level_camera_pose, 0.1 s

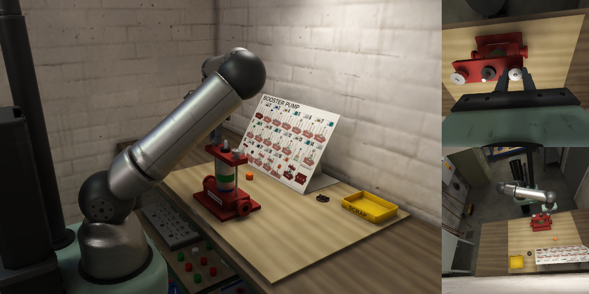R -22 376 1072, 0 100 0, -53 0 85, 27. Base. Camera 597, 0 35 94, 100 1 0
R495594518500600500447500585027 B500500500

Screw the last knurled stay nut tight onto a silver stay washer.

R495594518500600500489500599000
